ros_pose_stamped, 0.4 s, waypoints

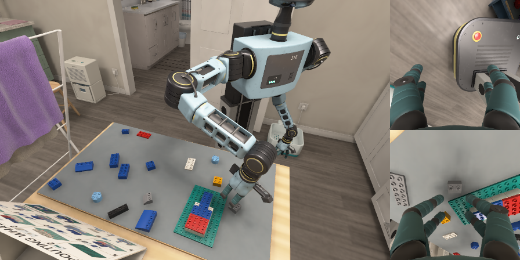R 411 -396 896, -20 -7 -98, 32 -95 0, 38, tips 18 -27 131, 19 27 131, -19 27 131, -19 -27 131. L 59 268 469, 0 -17 -98, 0 -98 17, 112, tips 19 66 131, 19 -66 131, -19 -66 131, -19 66 131. Base. Camera 722 -704 1499, -70 35 -62, 43 90 3
right_pose: {position: {x: 0.4115, y: -0.3957, z: 0.8958}, orientation: {x: 0.981, y: 0.162, z: -0.106, w: 0.017}}
right_gripper: {position: 0.0381}
right_thumb: {thumb_x: 0.0185, thumb_y: -0.0273, thumb_z: 0.1310}
right_index: {index_x: 0.0186, index_y: 0.0270, index_z: 0.1311}
right_middle: {middle_x: -0.0186, middle_y: 0.0273, middle_z: 0.1310}
right_ring: {ring_x: -0.0186, ring_y: -0.0272, ring_z: 0.1308}
left_pose: {position: {x: 0.0589, y: 0.2677, z: 0.4690}, orientation: {x: 0.996, y: 0.001, z: -0.001, w: 0.088}}
left_gripper: {position: 0.1117}
left_thumb: {thumb_x: 0.0186, thumb_y: 0.0661, thumb_z: 0.1311}
left_index: {index_x: 0.0186, index_y: -0.0661, index_z: 0.1311}
left_middle: {middle_x: -0.0186, middle_y: -0.0661, middle_z: 0.1311}
left_ring: {ring_x: -0.0186, ring_y: 0.0661, ring_z: 0.1311}
base: {forward: 0.0000, left: 0.0000, turn_left: 0.000}

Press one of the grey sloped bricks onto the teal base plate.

right_pose: {position: {x: 0.4114, y: -0.3940, z: 0.8755}, orientation: {x: 0.982, y: 0.157, z: -0.103, w: 0.018}}
right_gripper: {position: 0.0380}
right_thumb: {thumb_x: 0.0185, thumb_y: -0.0281, thumb_z: 0.1308}
right_index: {index_x: 0.0186, index_y: 0.0273, index_z: 0.1311}
right_middle: {middle_x: -0.0186, middle_y: 0.0273, middle_z: 0.1309}
right_ring: {ring_x: -0.0186, ring_y: -0.0273, ring_z: 0.1308}
left_pose: {position: {x: 0.0587, y: 0.2678, z: 0.4689}, orientation: {x: 0.996, y: 0.001, z: -0.001, w: 0.088}}
left_index: {index_x: 0.0186, index_y: -0.0661, index_z: 0.1310}
left_middle: {middle_x: -0.0186, middle_y: -0.0661, middle_z: 0.1310}
left_ring: {ring_x: -0.0186, ring_y: 0.0661, ring_z: 0.1310}
base: {forward: -0.0001, left: -0.0001, turn_left: 0.000}
